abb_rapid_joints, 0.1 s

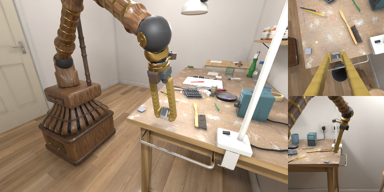R joints -71 50 69 20 65 -113, 269 1033 58, -30 6 -95, 10 99 3, 39. Camera 741 1179 352, -81 -43 -40, -47 88 0
MoveAbsJ [-71.2,50.2,68.9,19.8,64.9,-112.6], vmax, fine, tool0;
g_MoveTo 39.1;

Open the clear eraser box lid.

MoveAbsJ [-71.3,49.3,72.6,29.0,63.7,-114.2], vmax, fine, tool0;
g_MoveTo 19.9;
